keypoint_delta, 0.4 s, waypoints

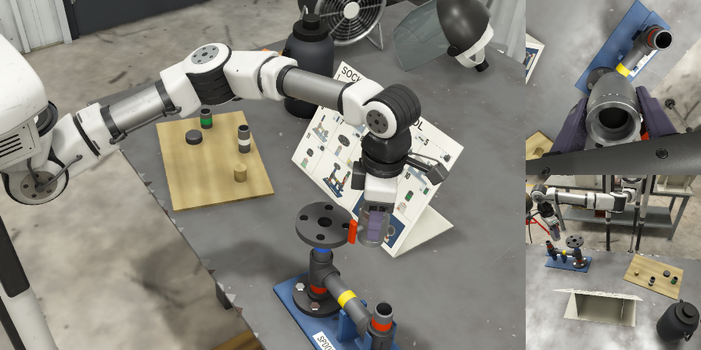R 181 744 734, 0 100 0, -17 0 -99, 51. Base. Camera 1045, 0 66 75, 100 1 0

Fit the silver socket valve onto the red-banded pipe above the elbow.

R515535411499500488501500508 B500500500
